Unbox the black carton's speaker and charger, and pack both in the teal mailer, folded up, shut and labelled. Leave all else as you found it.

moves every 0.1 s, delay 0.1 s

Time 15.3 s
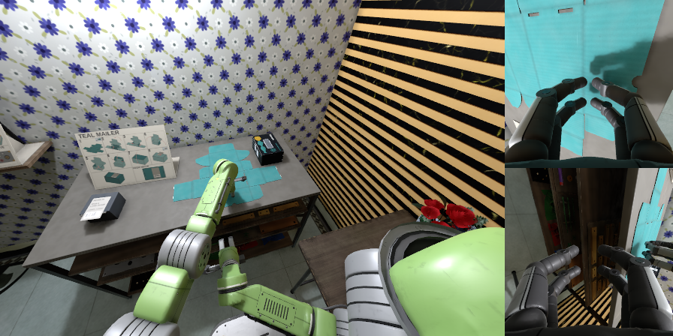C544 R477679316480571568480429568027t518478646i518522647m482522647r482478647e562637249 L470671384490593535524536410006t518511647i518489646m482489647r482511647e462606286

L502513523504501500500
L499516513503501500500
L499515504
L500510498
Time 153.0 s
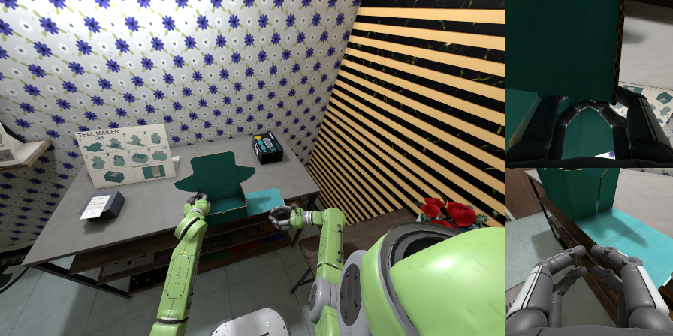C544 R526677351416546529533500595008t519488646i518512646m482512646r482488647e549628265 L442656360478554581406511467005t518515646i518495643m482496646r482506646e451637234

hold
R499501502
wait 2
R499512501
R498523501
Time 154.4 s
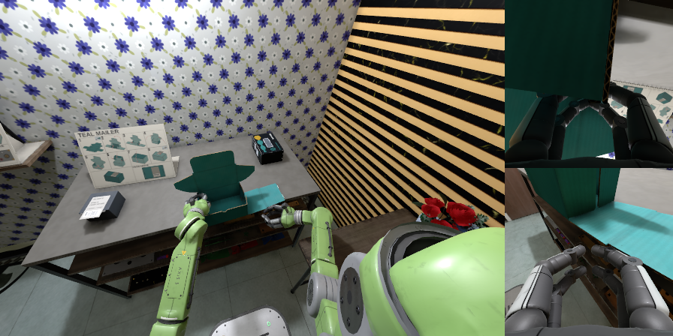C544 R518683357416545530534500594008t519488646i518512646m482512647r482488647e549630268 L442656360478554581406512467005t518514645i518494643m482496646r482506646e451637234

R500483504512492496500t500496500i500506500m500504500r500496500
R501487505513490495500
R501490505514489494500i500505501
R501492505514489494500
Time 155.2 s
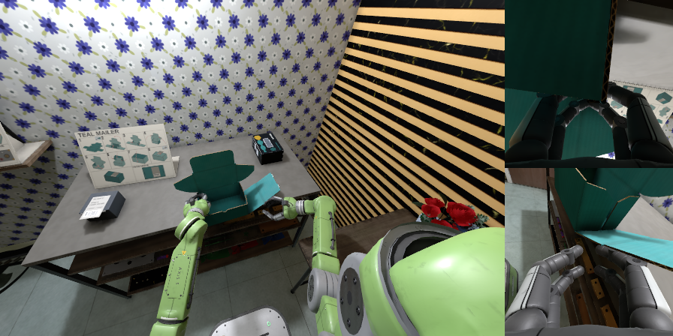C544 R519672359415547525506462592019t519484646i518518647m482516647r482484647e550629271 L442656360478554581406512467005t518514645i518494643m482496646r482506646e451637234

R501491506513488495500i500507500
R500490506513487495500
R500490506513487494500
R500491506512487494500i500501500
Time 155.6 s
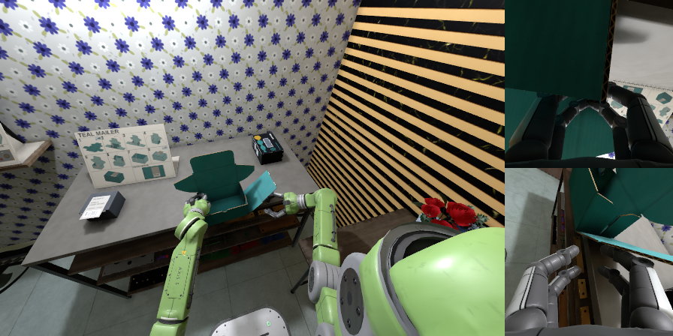C544 R520668361415549519486445583031t519478647i518525646m482522647r482478647e551628276 L442656360478554581406512467005t518514645i518494643m482496646r482506646e451637234

R500490507512487495500i500499500
R500490507512487495500t500496500i500502500m500504500r500497500
R498490506512487495500t500493500i500507500m500507500r500493500
R495490506512487495500i500508500
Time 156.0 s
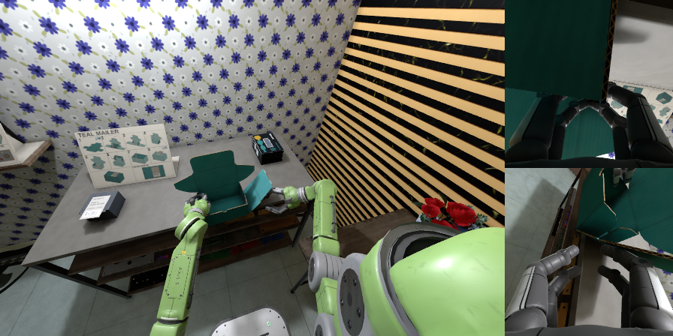C544 R520663363416553512467433567032t519478647i518525646m482522647r482478647e552626281 L442656360478554581406512467005t518514645i518494643m482496646r482506646e451637234

R493490505512487495500i500507500
R492489505512486495500
R491489505512486495500
R490490505512487495500t500497500i500504500m500504500r500497500
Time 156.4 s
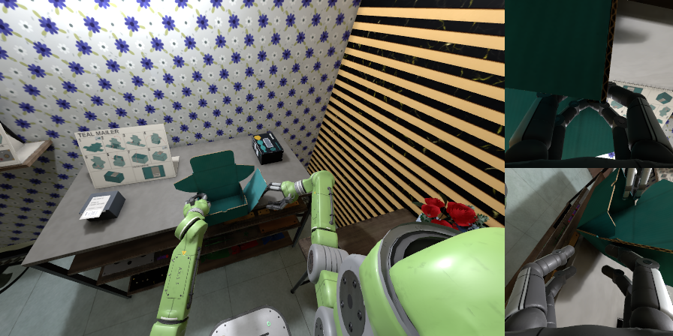C544 R518659364418557506451426546045t519471647i518532646m482528647r482471647e552624286 L442656360478554581406512467005t518514645i518494643m482496646r482506646e451637234

R489491505512487495500t500495500i500506500m500505500r500495500
R487492505512487495500t500495500i500507500m500505500
R486492505512487496500
R485494504512487496500
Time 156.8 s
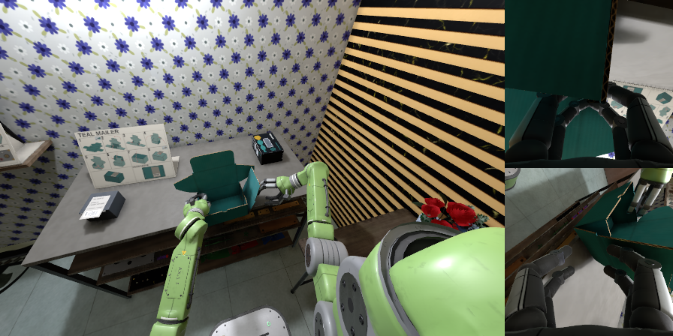C544 R514655366422563501439424522052t519467647i518535646m482532647r482468647e551623290 L442656360478554581406512467005t518514645i518494643m482496646r482506646e451637234

R484494505512487495500i500502500
R484493505512487495500t500497500i500504500m500504500r500496500
R484493504512487495500t500494500i500507500m500506500r500493500
R483495503512489495500r500494500
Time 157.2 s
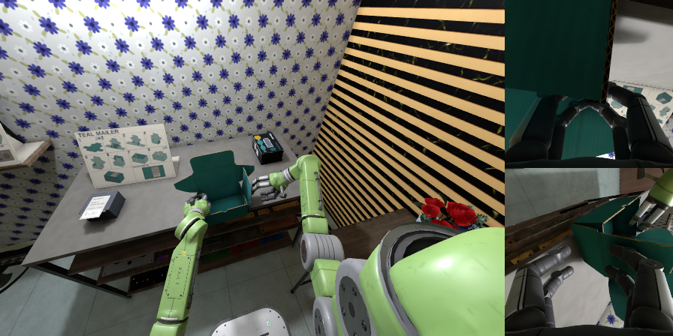C544 R508652367426568498432426495056t519466647i518538646m482534647r482466647e548622293 L442656360478554581406512467005t518514645i518494643m482496646r482506646e451637234

R478498500508493494500i500506500
R474501498504497492500
R472502496502500492500m500501500
R471503496502501492500
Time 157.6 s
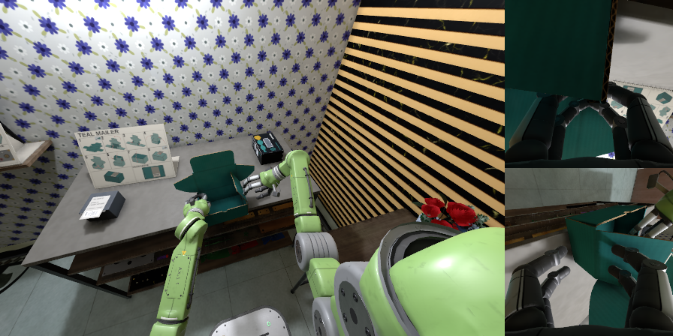C544 R500651367433574498427435479065t519460646i518541646m482539647r482461647e544622294 L442656360478554581406512467005t518514645i518494643m482496646r482506646e451637234

R470504496502501492500i500503501
R472504496502500492500
R483503498
R493502500501500498500i500499501
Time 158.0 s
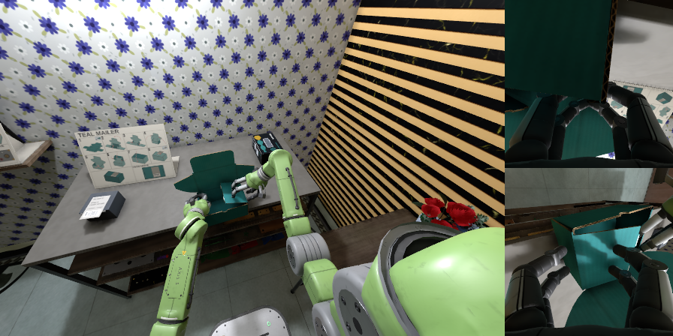C544 R489652365442582501420444477067t519460646i518544646m482540647r482460647e539622292 L442656360478554581406512467005t518514645i518494643m482496646r482506646e451637234

R498502501m500498500r500502500
Rt500507500i500491500m500491499r500509499
Ri500490499m500490499r500510499
R497504501501501496500
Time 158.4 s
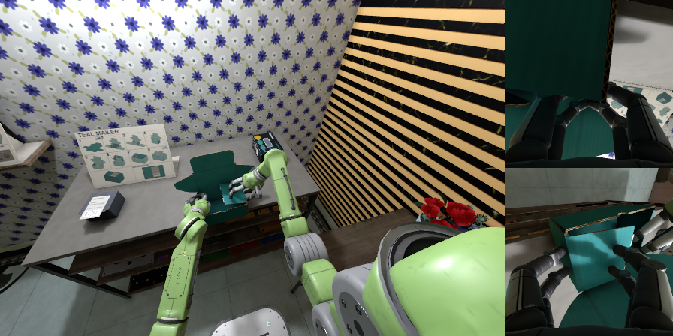C544 R487652365444583502419446476069t519458646i518543647m482538646r482462647e538622292 L442656360478554581406512467005t518514645i518494643m482496646r482506646e451637234

R495505501503501492500i500495499
R493505501504501489500i500498500
R493506502505501489500i500500501m500501500r500503499
R493506502505501489500t500503500i500502501m500503501r500501500
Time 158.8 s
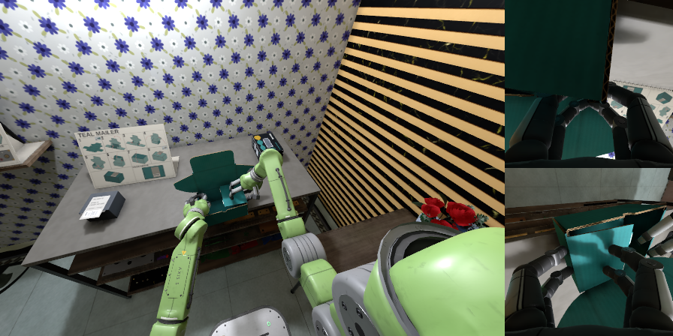C544 R487653365451587505415453476060t519461647i518537646m482530646r482466646e535622292 L442656360478554581406512467005t518514645i518494643m482496646r482506646e451637234

R493506502504500491500t500501499i500504500m500504500r500499500
R495505501502500494500t500501500m500505501r500499501
R496504501501500498500t500501500i500503500m500504500r500499500
Rt500501500i500503500m500503500
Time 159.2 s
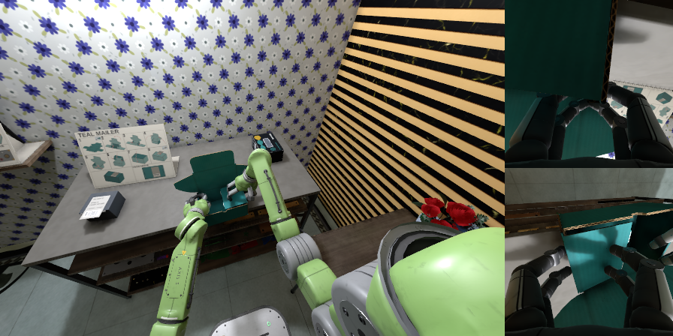C544 R486654366464593511409468474063t519460646i518539647m482533646r482464646e532622291 L442656360478554581406512467005t518514645i518494643m482496646r482506646e451637234

Rt500501500m500502500
R498503501500500499500t500503500i500500501m500499500r500503500
R497507502503500494500t500508499i500492500m500493499r500510499
R496511502506501488500t500512499i500487499m500488498r500515498
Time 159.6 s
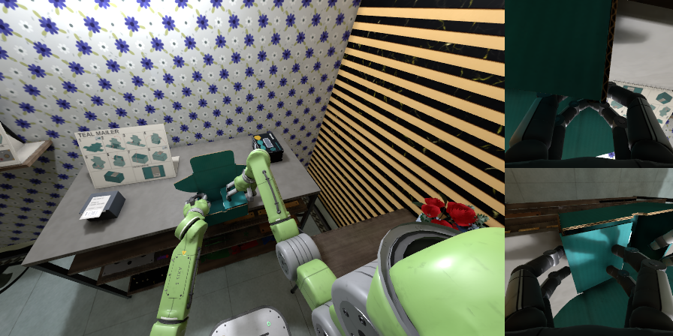C544 R486655366466593512408470473067t519459646i518542646m482536646r482462646e532622291 L442656360478554581406512467005t518514645i518494643m482496646r482506646e451637234

R495513502507501484500i500485498m500488498r500515498
R494513502507500484500t500515498i500484497m500486497r500519497
R495514502506500488500t500515497i500487497m500488497r500520496
R496514502504500493500t500515497i500489498m500490497r500521495
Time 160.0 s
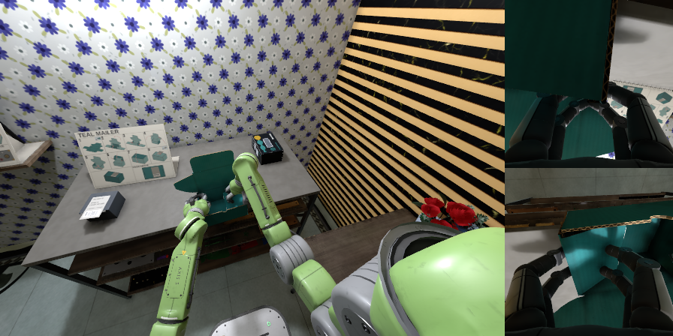C544 R486658367486597521404492472050t519465646i518531645m482523644r482468645e528624290 L442656360478554581406512467005t518514645i518494643m482496646r482506646e451637234

R497515502501500497500t500514497m500493498r500521495
R498516503t500513497i500493499m500495499r500521495
R498516502t500512497m500494499r500520495
R499515501i500491497
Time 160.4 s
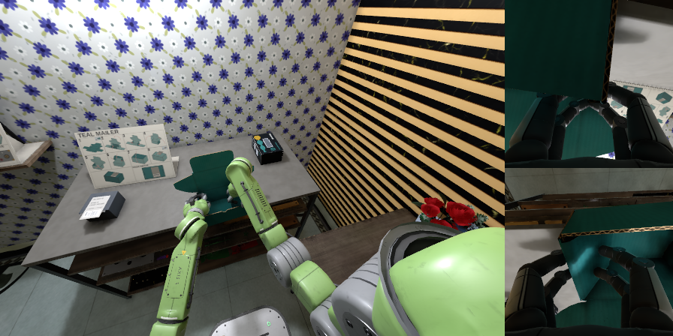C544 R487662368494596526404501473032t519473645i518521644m482514642r482475644e527625289 L442656360478554581406511467005t518514645i518494643m482496646r482506646e451637234

R499514501t500510498i500491497m500494499r500518495
R500514501t500510498i500491497m500494498r500517495
R500510501498499503500t500517496i500487496m500486495r500525492
R501509501497499505500t500517495i500487495m500484494r500525491
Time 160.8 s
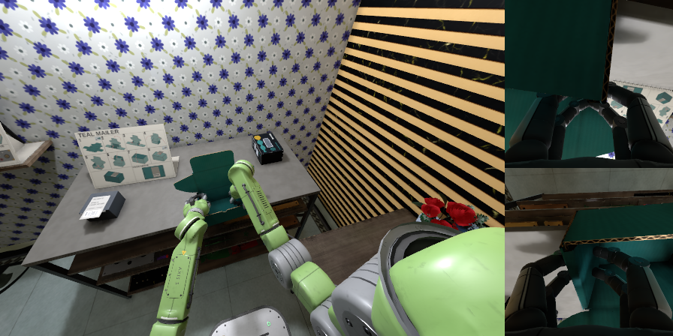C544 R488665368493596526404500473020t519477644i518513641m482511641r482480643e528626288 L442656360478554581406512467005t518514645i518494643m482496646r482506646e451637234

R503509502497500506500i500486495r500524492
R504509502497500507500t500515495i500485494m500482492 L499521498
R504509502496500507500i500484493m500480491r500521492
R505508502496500506500t500513496
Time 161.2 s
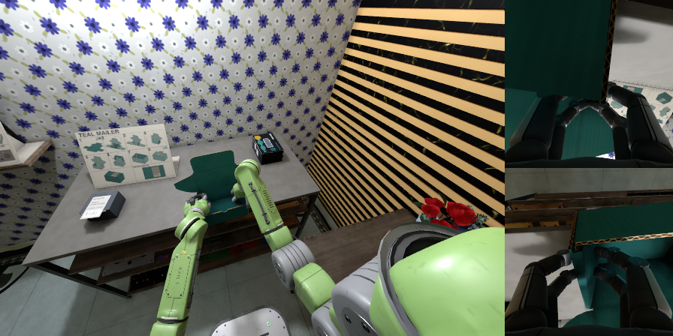C544 R490665369485596524404492472017t519481644i518514642m482513642r482483643e530627288 L442656360478554581406512467005t518514645i518494643m482496646r482506646e451637235

R506508503497500506500
R507507503497501506500t500511496i500482492r500518493
R507507503497501505500i500481491m500479491
R506507503497501503500
